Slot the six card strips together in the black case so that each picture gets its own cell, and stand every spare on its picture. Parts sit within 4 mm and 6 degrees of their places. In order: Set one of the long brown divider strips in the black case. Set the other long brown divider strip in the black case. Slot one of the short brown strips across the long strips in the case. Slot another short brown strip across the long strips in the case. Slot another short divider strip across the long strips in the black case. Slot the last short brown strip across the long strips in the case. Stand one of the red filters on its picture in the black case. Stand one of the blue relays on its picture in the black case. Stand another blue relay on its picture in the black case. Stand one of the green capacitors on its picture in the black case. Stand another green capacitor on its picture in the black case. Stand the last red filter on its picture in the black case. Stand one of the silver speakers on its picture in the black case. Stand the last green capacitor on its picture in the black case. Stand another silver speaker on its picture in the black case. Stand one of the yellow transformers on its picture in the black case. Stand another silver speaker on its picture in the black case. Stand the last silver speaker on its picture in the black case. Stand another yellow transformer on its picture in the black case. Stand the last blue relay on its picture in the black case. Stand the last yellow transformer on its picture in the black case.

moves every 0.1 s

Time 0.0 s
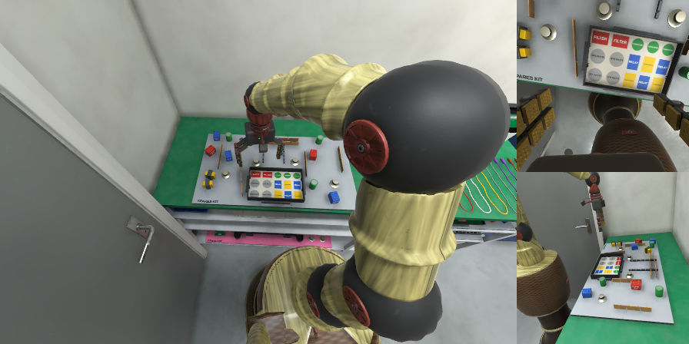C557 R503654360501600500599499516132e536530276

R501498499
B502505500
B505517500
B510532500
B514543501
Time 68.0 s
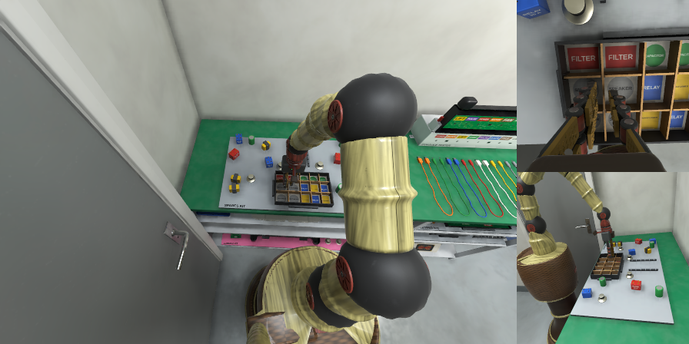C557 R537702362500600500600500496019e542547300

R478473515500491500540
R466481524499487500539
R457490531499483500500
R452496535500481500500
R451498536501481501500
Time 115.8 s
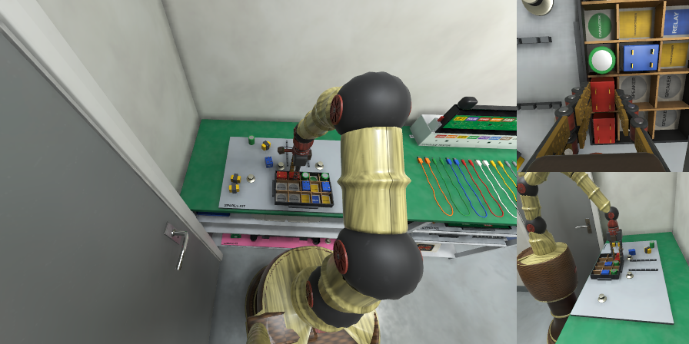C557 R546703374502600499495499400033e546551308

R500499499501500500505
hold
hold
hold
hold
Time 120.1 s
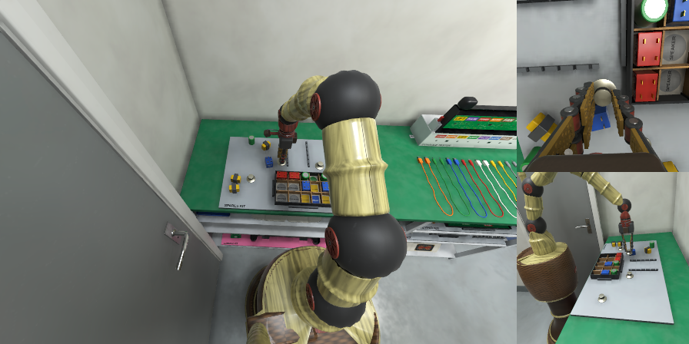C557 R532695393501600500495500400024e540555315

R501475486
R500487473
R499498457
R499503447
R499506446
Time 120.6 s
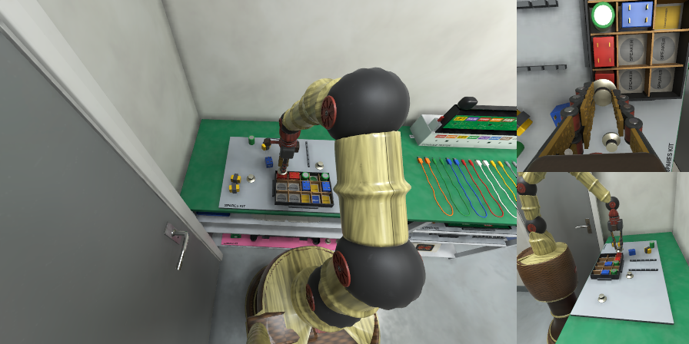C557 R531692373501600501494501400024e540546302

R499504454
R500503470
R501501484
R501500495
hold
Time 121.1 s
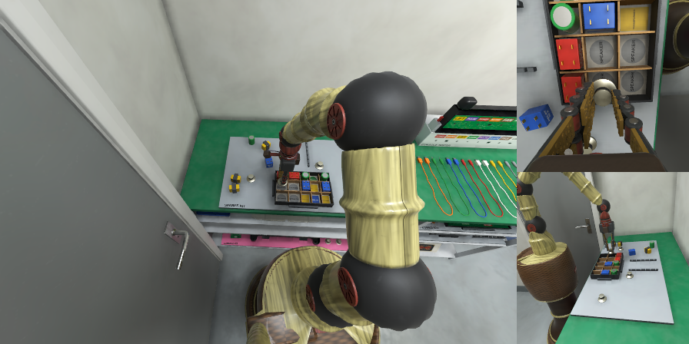C557 R531693363501600500495500400024e540543295

R501498499
hold
hold
hold
R501503500
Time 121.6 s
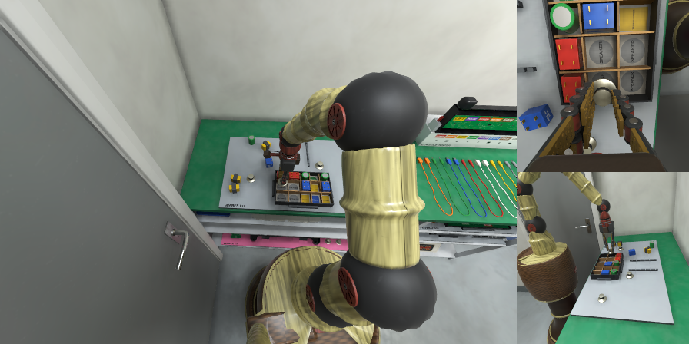C557 R531693362501600500495500400024e540543295

R501508500500500499500
R501518499
R500525499
R500525498
R501518499
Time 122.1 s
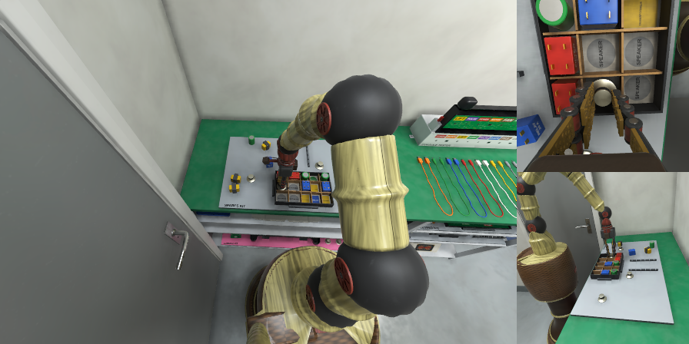C557 R530705362502600499495499400024e539548301

R501508499
R501502499501500500510
R501499499501500500504
hold
hold
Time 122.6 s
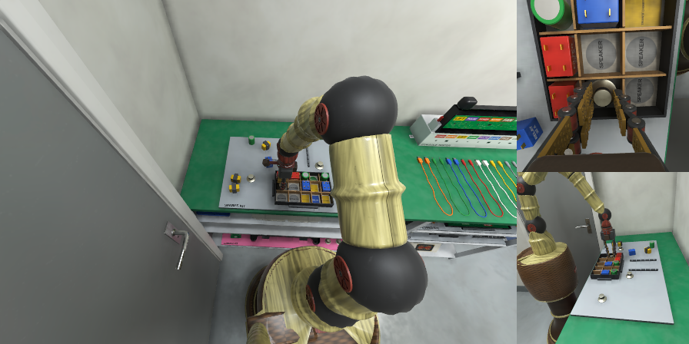C557 R530706362502600500495500400032e538550303

hold
hold
hold
hold
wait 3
R501496499
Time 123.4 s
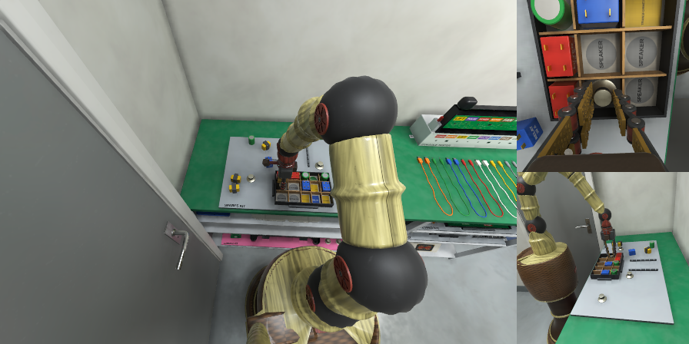C557 R530706362502600500495500400028e538550303

R501491499
R501482499
R500474500500500500524
R497471507
R492474516
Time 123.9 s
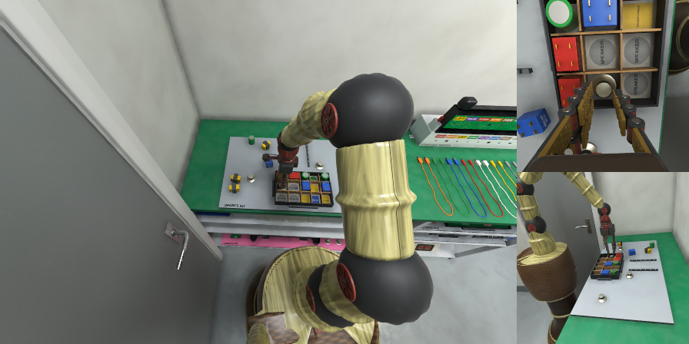C557 R530697364502600501495501400028e539545298

R485483531
R478492544
R474497551499500501500
R472497554
R473497554
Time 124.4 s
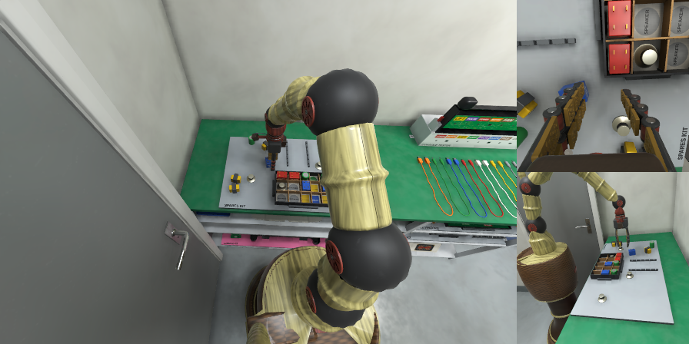C557 R518693386502600499495499400052e534552310

R473498554
R473500554
R473503554
R473506555
R473508554
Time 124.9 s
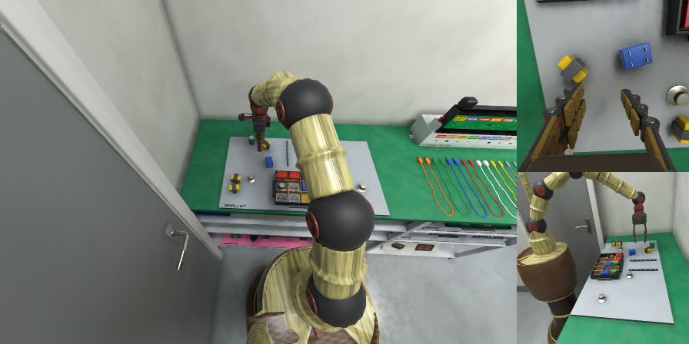C557 R503695416502600499494499400052e525569329

R476507548
R481506539
R488503524
R495500511
R500497503501500501500
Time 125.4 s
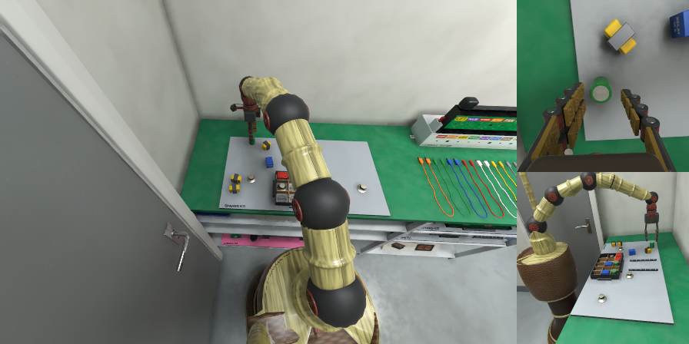C557 R494699433502600499494499400052e521584340

hold
R501499500
hold
hold
R501501499
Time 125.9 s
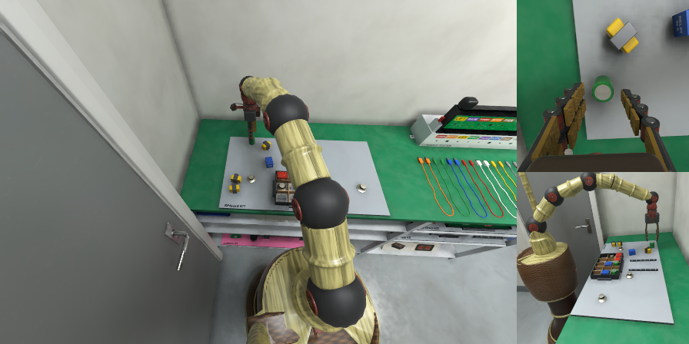C557 R494699434501600499494499400052e520585341

R502505498
R502510499
R502512500
R501508500
R501503499501500500476
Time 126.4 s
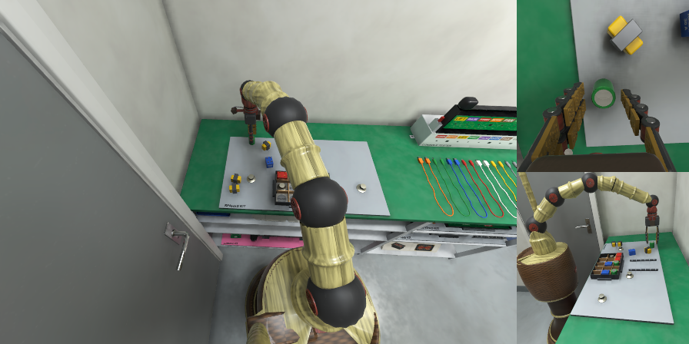C557 R494704434501600499494499400052e520588342

R501499498
R501499498
R501500499
hold
hold
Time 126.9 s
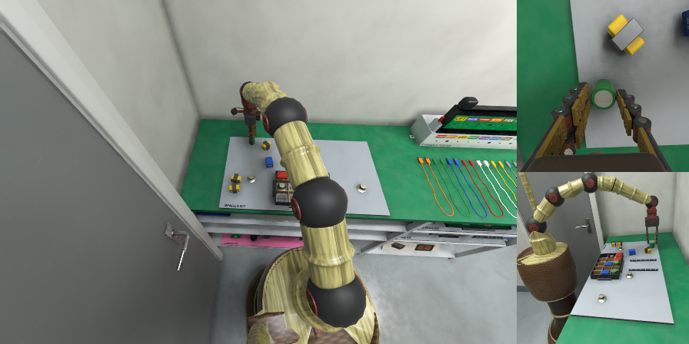C557 R494705434501600500494500400035e520588342

hold
hold
hold
R502497498500500501494
hold
R501495499
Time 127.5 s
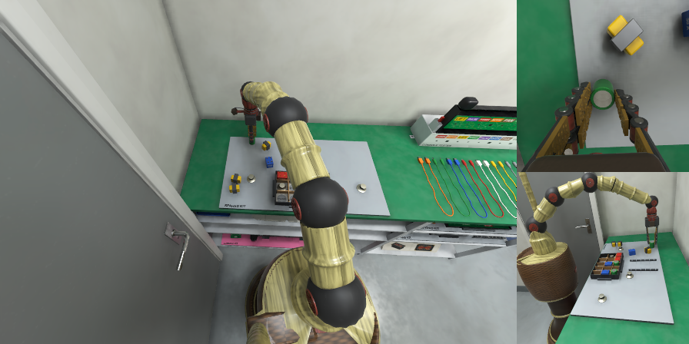C557 R494704434501600500494500400033e520588342

R501491499
R501481499
R501471498
R502462498
R505462496
